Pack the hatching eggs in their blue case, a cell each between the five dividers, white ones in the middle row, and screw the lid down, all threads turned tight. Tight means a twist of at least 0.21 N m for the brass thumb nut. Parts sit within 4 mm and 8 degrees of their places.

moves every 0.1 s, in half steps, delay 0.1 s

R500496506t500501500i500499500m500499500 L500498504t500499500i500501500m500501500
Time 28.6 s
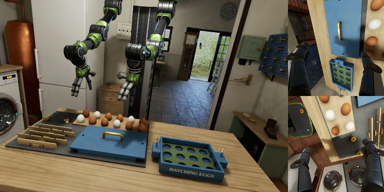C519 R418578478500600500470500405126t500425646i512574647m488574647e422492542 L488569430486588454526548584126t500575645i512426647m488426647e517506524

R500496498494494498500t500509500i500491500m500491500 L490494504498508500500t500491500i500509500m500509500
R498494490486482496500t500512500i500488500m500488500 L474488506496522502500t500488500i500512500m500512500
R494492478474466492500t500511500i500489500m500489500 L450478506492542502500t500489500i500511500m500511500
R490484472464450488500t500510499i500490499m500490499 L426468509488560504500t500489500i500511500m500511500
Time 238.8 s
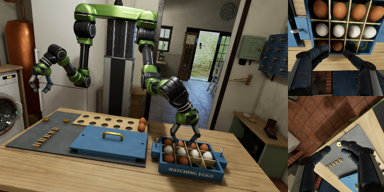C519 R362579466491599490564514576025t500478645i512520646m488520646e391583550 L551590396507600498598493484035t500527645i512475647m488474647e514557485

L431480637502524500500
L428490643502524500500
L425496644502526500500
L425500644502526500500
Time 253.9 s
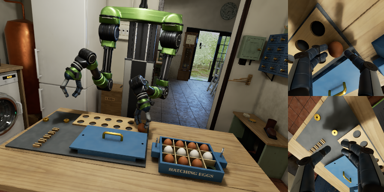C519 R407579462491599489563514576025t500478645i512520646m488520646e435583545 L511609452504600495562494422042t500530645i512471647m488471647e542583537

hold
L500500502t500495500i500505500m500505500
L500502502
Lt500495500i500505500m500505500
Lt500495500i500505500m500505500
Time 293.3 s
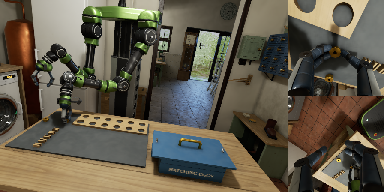C519 R348580495489599492579514560044t500469645i512530647m488529646e394583571 L401617456499600503518503402021t500519644i512481646m488480646e468573521

R504500498 L506446502
R514506484500500498500 L524416499500498500500m500510497
R527514463502498496500 L550400497
R544524435504496494500 L586402492500494500500
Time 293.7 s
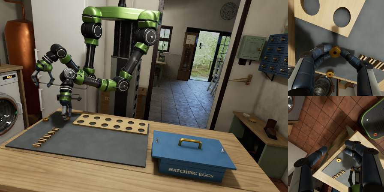C519 R349581494490599492579513560044t500469645i512530647m488529646e394583570 L403608456499600503519503402021t500519644i512481647m488480646e469573521

R561534412506496492500 L616416491500494500500t500487496i500512496m500510497
R573542394508496490500 L640434488500492500500t500486495i500513495m500511496
R581546384508496490500 L656450487500490498500t500487495i500512495
R583548380510496490500 L666462487498490498500t500488496i500512496m500510497
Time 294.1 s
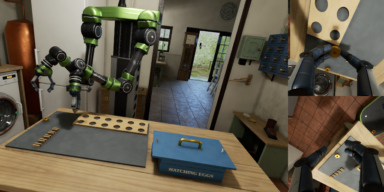C519 R358587479495600496578507562044t500469645i512530647m488529646e394581560 L421595454498600503522503403020t500519644i512481647m488481646e478577522

R581550382508496490500 L670468487498490498500
R571554394508496490500 L672470487498490498500
R559558412506496490500 L672472485500490498500t500489496i500510496m500509497
R540560441 L672472487498488498500m500508497
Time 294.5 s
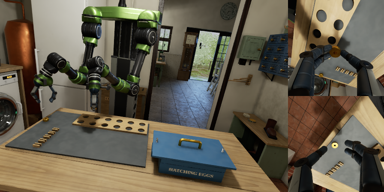C519 R371596460500600501577499564044t500469645i512530647m488529646e395577547 L449589452498600502528502404021t500519644i512482646m488481646e490580526

R523558469 L672472487498488498500
R510542490 L672472487498488498500
L670472487498490498500
L664472487498490496500t500488496i500512496m500510497
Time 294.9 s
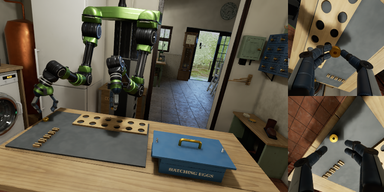C519 R375604454502600503576496565044t500469645i512530647m488529646e395576546 L477585449498600501534501406021t500519644i512481646m488481646e498582529

L652474488498490496500
L626478490t500487495
L596484493500494498500
L558490496
